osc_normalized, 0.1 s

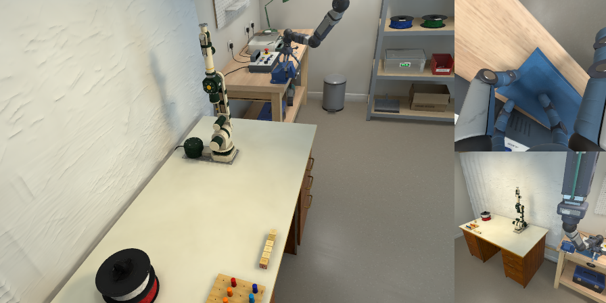R 419 -261 899, 9 -5 -99, 8 100 -5, 51, tips 0 -34 147, 114 0 129, 0 33 146, -56 0 147. Base. Camera -144 2341 1894, 35 -74 -57, -93 -35 -12

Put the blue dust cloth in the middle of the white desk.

[-0.002, -0.001, -0.003, 0.000, 0.000, 0.000, 0.32, 0.000, 0.000, 0.000, 0.000, 0.000, 0.000, 0.000, 0.000, 0.000, 0.000, 0.000, 0.000, 0.000, 0.000, 0.000]
